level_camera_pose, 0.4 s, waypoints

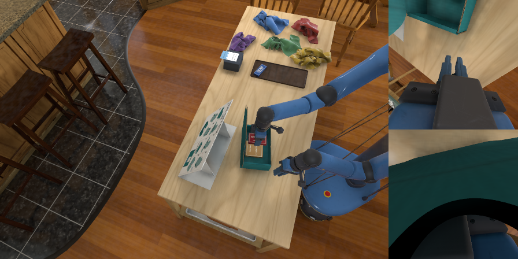R 250 1148 585, 0 100 0, 15 0 99, 57. L 332 1178 406, -42 91 4, 90 42 -8, 13. Base. Camera 1296, -6 87 49, 100 7 0
R563787396500600500515500599057 L583795351458591504590542492013 B500500500

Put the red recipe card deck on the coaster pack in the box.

R562795396500600500515500599053 L583803351
